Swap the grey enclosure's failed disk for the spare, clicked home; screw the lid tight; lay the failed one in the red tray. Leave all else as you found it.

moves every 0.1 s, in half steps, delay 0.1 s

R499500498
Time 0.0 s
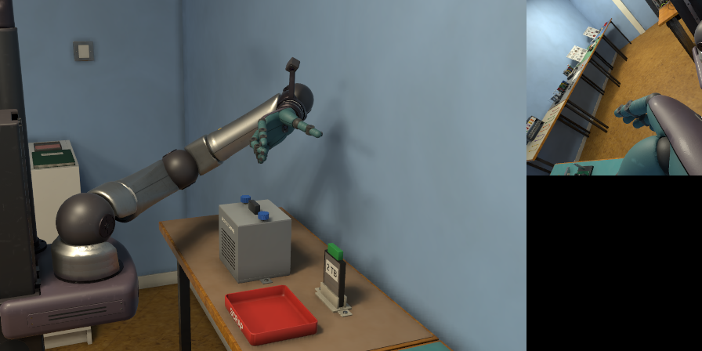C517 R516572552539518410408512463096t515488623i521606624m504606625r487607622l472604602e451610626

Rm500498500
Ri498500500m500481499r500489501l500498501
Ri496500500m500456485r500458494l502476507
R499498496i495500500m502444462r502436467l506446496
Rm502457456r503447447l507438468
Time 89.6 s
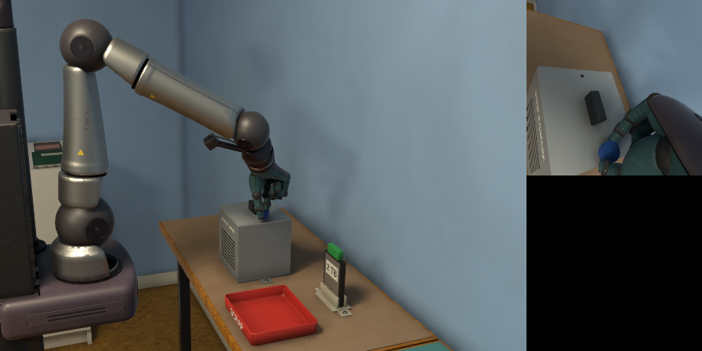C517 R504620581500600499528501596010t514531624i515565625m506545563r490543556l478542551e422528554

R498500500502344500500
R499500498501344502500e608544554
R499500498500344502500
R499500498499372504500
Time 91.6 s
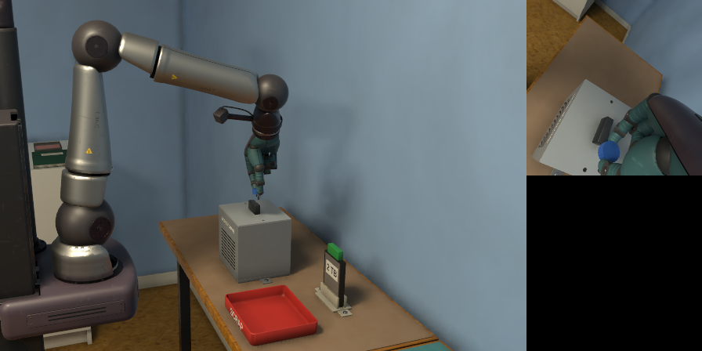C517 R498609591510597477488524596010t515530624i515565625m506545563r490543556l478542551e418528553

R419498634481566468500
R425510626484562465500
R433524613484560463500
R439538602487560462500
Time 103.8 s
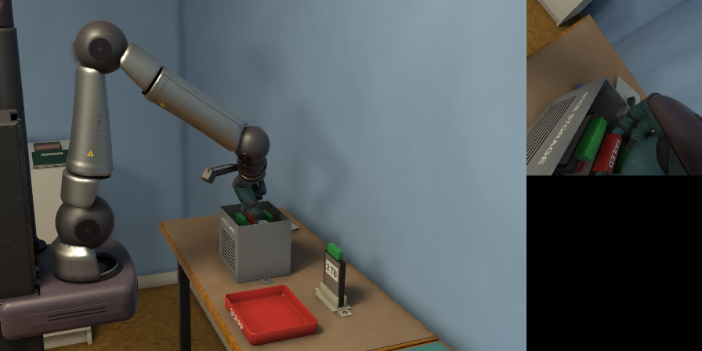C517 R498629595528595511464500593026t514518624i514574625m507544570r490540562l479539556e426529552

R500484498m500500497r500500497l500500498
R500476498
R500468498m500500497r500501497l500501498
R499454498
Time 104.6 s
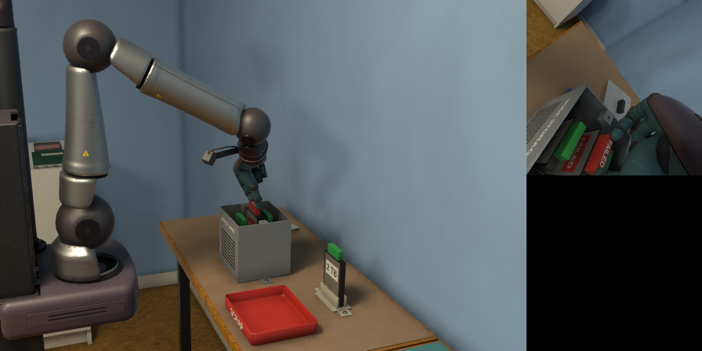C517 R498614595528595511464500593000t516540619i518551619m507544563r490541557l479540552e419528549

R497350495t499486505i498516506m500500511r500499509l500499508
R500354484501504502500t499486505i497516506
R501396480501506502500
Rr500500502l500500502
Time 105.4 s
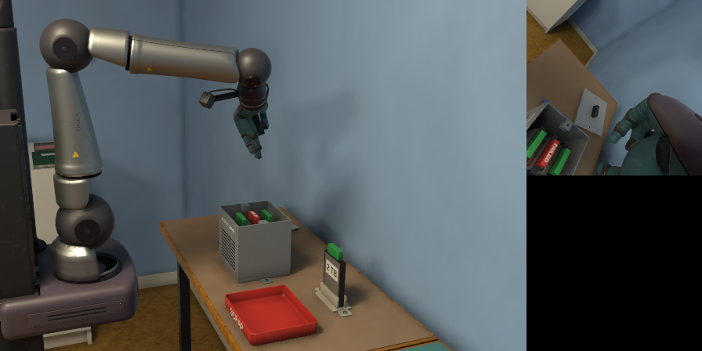C517 R498589592527596511467499594014t515527624i515566625m507544574r490540566l478539559e411528547

R499546504500498500500t500486500i500515500
R499566506t500485500
R499570506t500488500
R497572505499498498500
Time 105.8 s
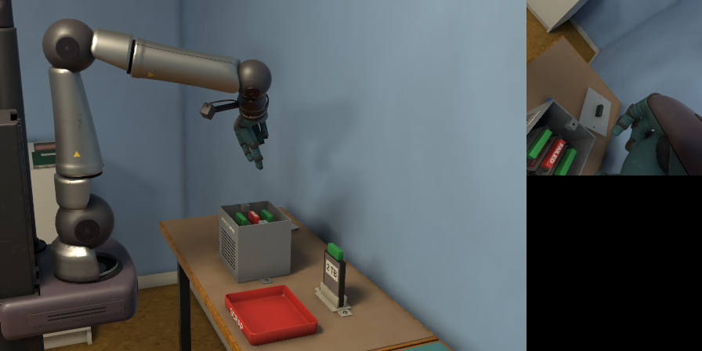C517 R498596593527596511466499594032t515515624i515580625m507544574r490540566l478539559e413528547

R497570505
R499572506499498498500
R499572504
R500572502500498500500
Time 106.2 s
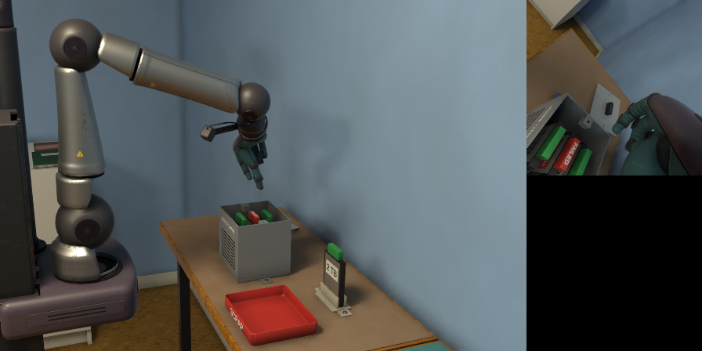C517 R498608594528595510465500594036t515512624i515581625m507544574r490540566l478539559e415528548

R498570500
R498570500
R498566500
R499556498
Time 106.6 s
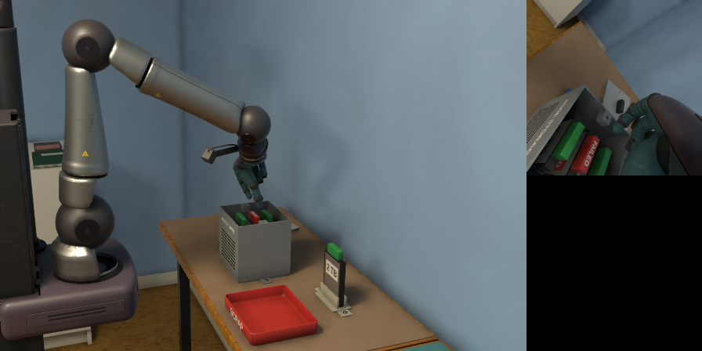C517 R498620595528596510464500593036t515512624i515581625m507544574r490540566l478539559e421528550

R499542498
R499532498
R498526500t500507500i500494500
R498518500t500514500i500488500
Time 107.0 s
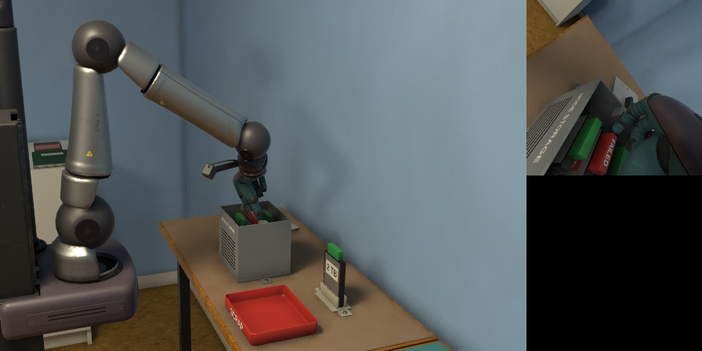C517 R498627594528595510464500593036t515512624i515581625m507544574r490540566l478539559e425528551

R498510500500498500500i500488500
Rt500501500i500498500
Rt502511498i502489498m500500498r500501499l501500499
Rt502523494i503477494m500500497r500500497l501500497
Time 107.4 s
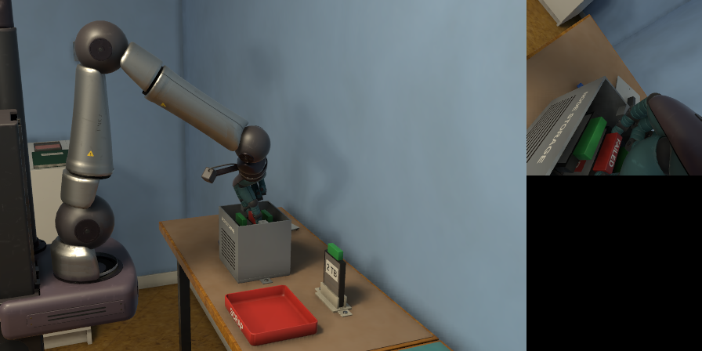C517 R498629595528595511464500593028t515517625i515576626m507544574r490540566l478539559e426529552

Rt503532491i504470491
Rm500500497r500500497
Rt503532491i504468491m500500497r500500497l500500498
R499496498i504468490m500500497l500500498
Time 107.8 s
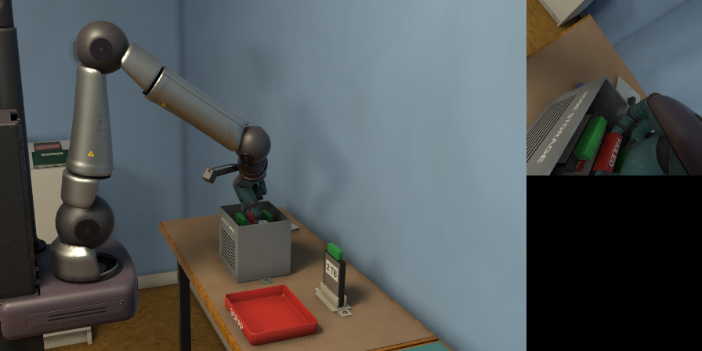C517 R498629595528595511463500593026t515519624i515575625m507544570r490540562l479539556e426529552

R499488498m500500497r500500497l501501498
R499480498m500500497r500500497l501501498
R500474498
R499466498m500500497r499501498l500500498
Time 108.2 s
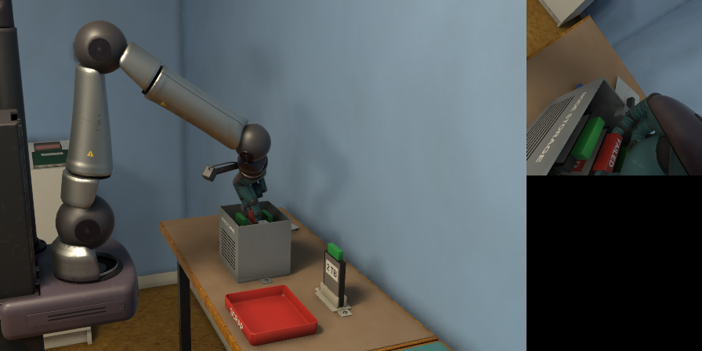C517 R498627594528596511463500593026t515518624i514575625m507544566r491540559l479540553e425529551

R500454500
R500430500
R498400500t502532490m500501498r500501499l500501499
R499372498
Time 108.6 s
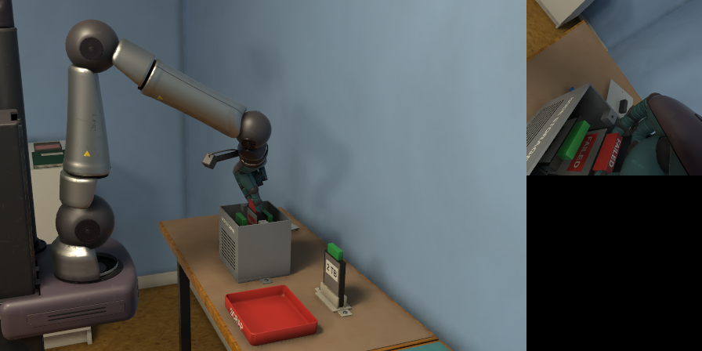C517 R498617595528595511463500593026t515518624i514575625m507544564r490541558l479540552e420528550

R499352498
R499346489502504500500r500501499l500501499
R500350473503510503500
R507378438506526508500
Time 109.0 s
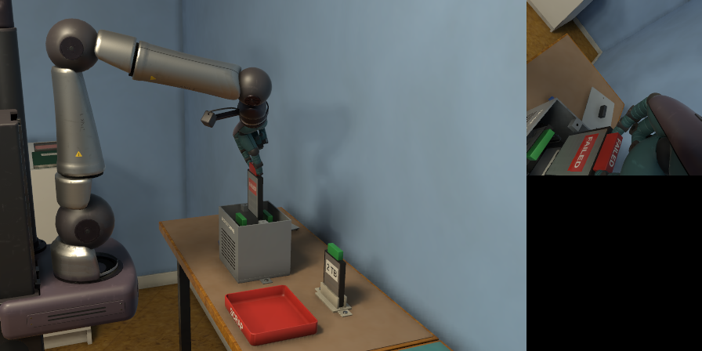C517 R498596594528595511464500593026t515519624i514575625m507545563r490542557l478542551e414528547

R513420398509548515500r499502499
R519458365512566519500
R522484347513576522500
R523494341511578521500
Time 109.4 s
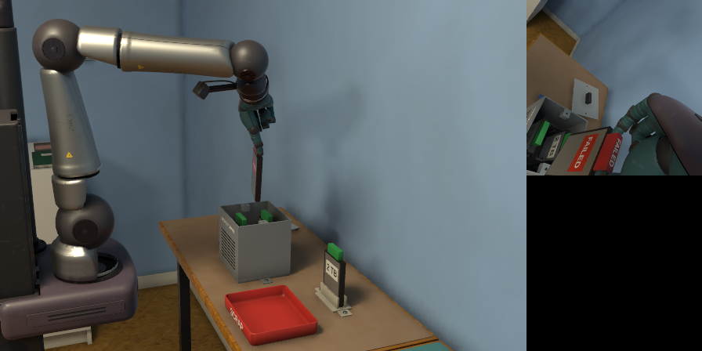C517 R501583578523597509491493599026t515519624i514575625m507545563r490543556l478542551e408528546

R524498339509578521500
R522512345507582520500
R521534359505586520500
R515570390503588519500
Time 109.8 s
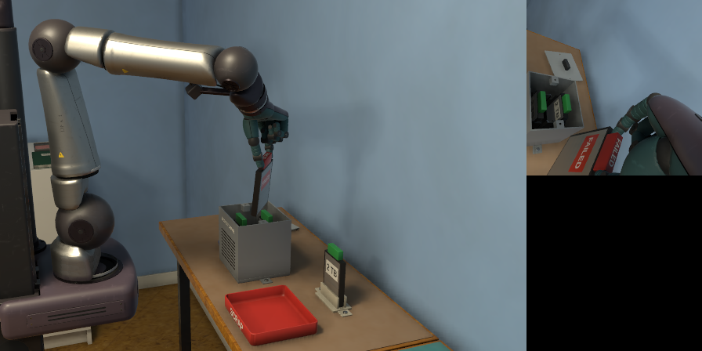C517 R505584549513599506542489590026t515519624i514575625m507545563r489543556l478542551e406528547

R511608433501588519500
R506636468500584516500
R502650490498580516500
R500638500497570512500
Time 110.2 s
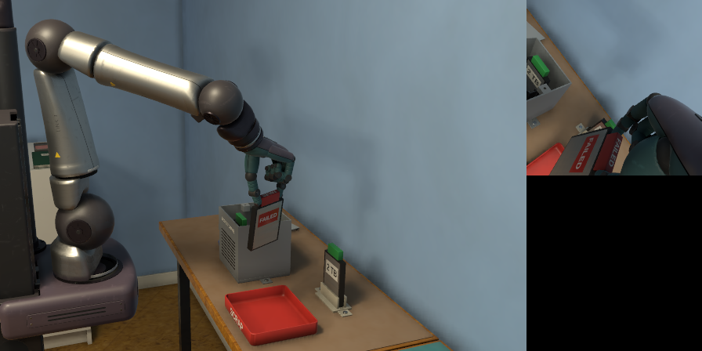C517 R506601540505600503577494564026t515519624i514575625m507545563r489543556l478542551e405528547

R500612502496556509500t501532491
R499576504497538505500
R500542502
hold
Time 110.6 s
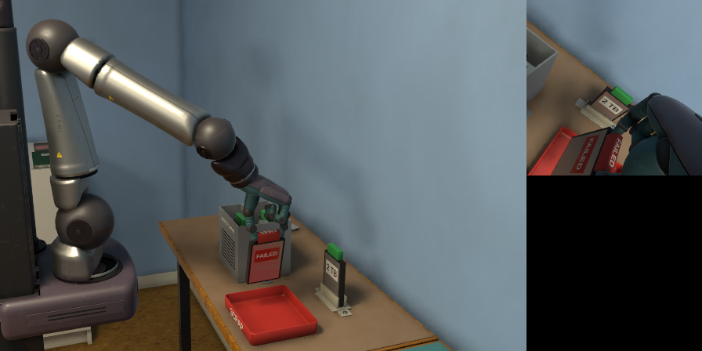C517 R506618540500600501593499537026t513519624i514575625m507545563r489543556l478542551e405528547

R498504500498502500500
hold
hold
hold
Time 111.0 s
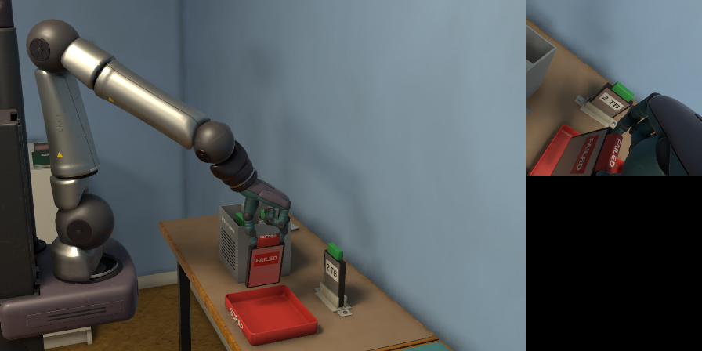C517 R506620540500600500593500536026t513519624i514575625m507545563r489543556l478542551e405528547

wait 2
R500498500
hold
R502500500
hold
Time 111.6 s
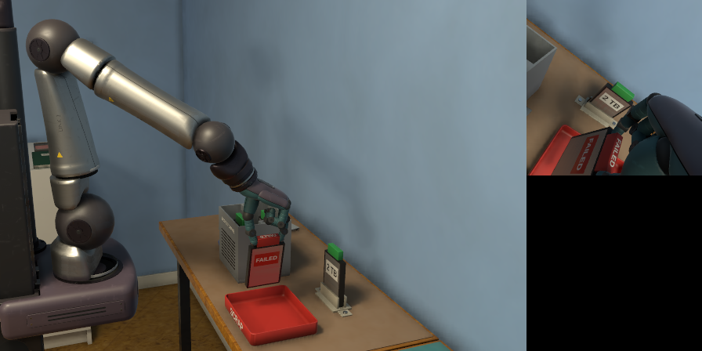C517 R506620541500600500593500536026t513519624i514575625m507545563r489543556l478542551e405528547

hold
hold
R498498500
R498502501t503530491i505470491
R492518508t503527493i505473493
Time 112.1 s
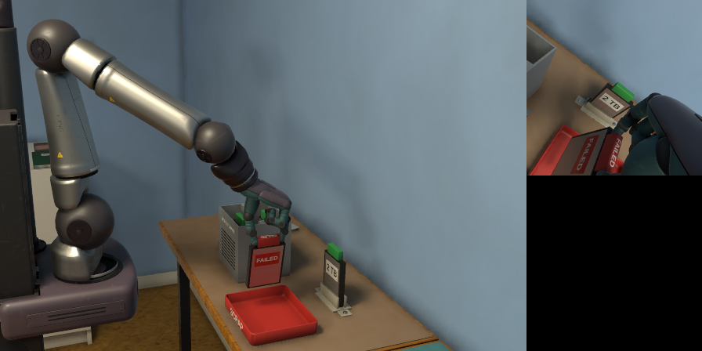C517 R506620541500600500593500536026t513519624i514575625m507545563r489543556l478542551e405528547

R488538514t503525494i504475494
R488556514t503523494i504476494
R495562505t503522495i502477495
R504556483t503521495i503478495
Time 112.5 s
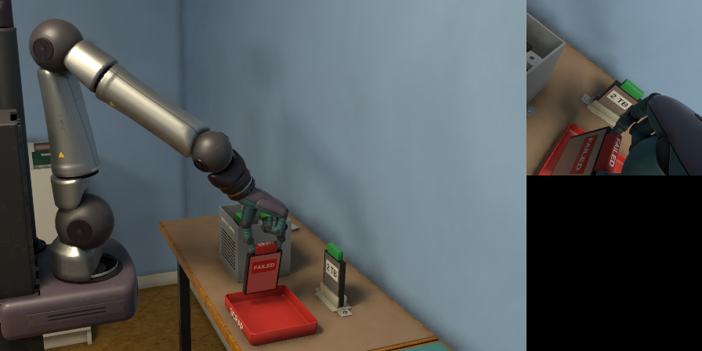C517 R505627543500600500593500536027t513518624i515575625m507545563r489543556l478542551e408528547

R514544462t503521496i502479495
R520536445t502520496
R521534439
R521542441i502480496
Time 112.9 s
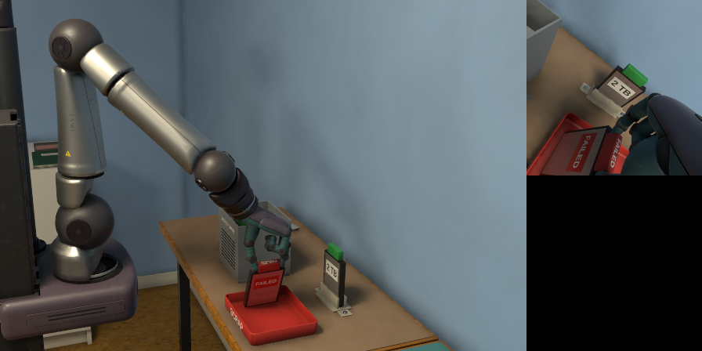C517 R507633537500600500593500536027t514518624i515575625m507545563r489543556l478542551e415528547

R518548445t503520496
R517552449
R515556454
R514560460
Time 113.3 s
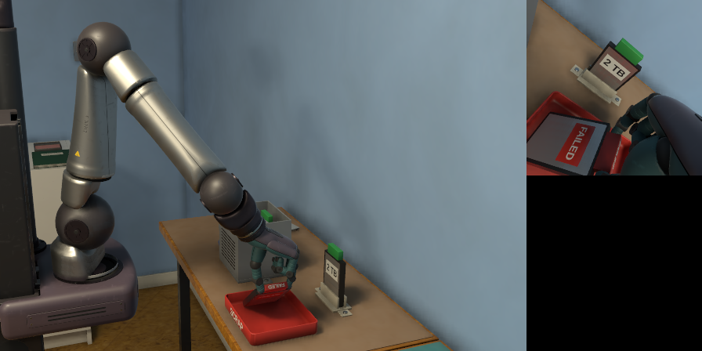C517 R510641528500600500593500536027t514518624i515575625m507545563r489543556l478542551e428529546

R513562466
R508560475
R507554481
R503544488
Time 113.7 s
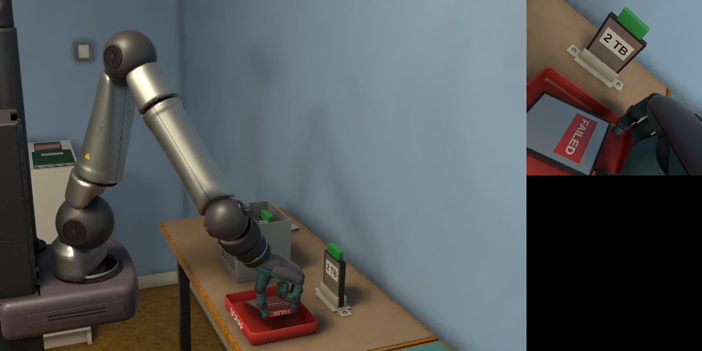C517 R512651523500600500593500536027t514518624i515575625m507545563r489543556l478542551e441532543

R502534492
R500520494
hold
R499502498
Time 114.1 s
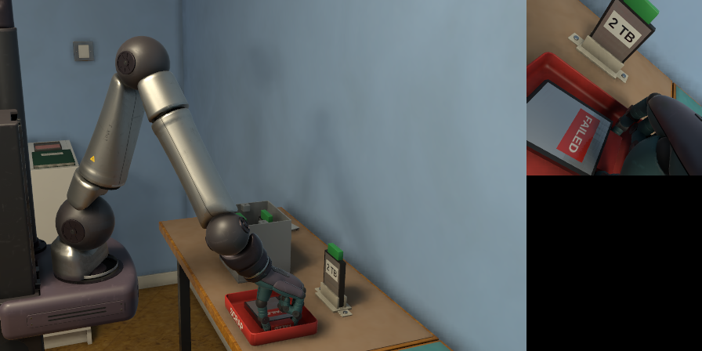C517 R513657521500600500593500536027t515518624i515575625m507545563r489543556l478542551e447535541

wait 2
Rt501510499i501490499
Rt501500500i500499500
R498498500500498500500t500498500i500502500
Rt500496500i500504500
Rt500494500i500507500m500499503r500499502l500499501
Rm500499506r501496504l501498505
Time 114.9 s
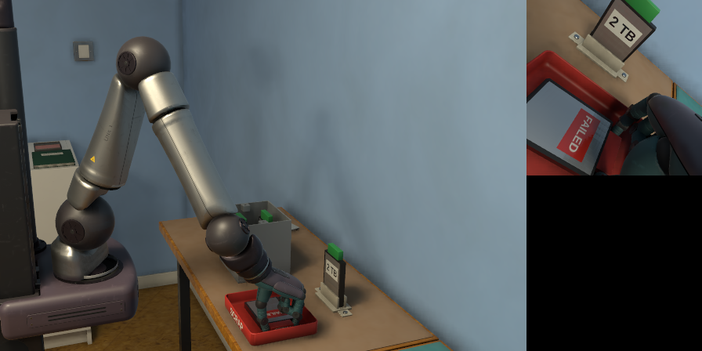C517 R513657521500600500593500536032t515514624i515578626m507545563r489543556l478542551e447535541

Rt500497500i500503500r500499505l500499503
Rm500500506r500499503l501498506
R500480500500494498500t500501500m500500506r500501505
R500448500501484496500
